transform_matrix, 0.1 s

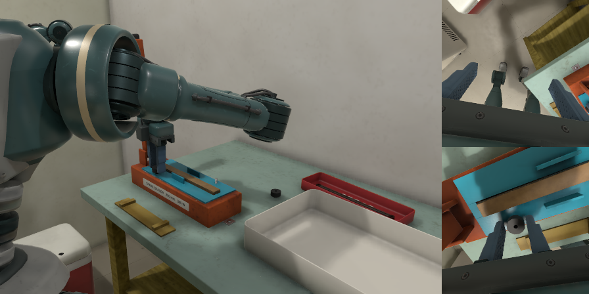R 354 -192 81, 0 0 -100, -73 -69 0, 32. L 473 87 192, 0 0 -100, 0 -100 0, 110. Base. Camera -517 -463 462, 93 11 -34, 12 -99 0
right matrix: 0.688 -0.725 0.004 0.354 -0.725 -0.688 0.002 -0.192 0.001 -0.005 -1.000 0.081; gripper: 0.032
left matrix: 1.000 0.000 0.000 0.473 0.000 -1.000 0.000 0.087 0.000 0.000 -1.000 0.192; gripper: 0.110
base: 0.000 0.000 0.000

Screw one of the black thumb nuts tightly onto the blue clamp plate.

right matrix: 0.925 -0.381 0.003 0.354 -0.381 -0.925 0.000 -0.192 0.003 -0.001 -1.000 0.082
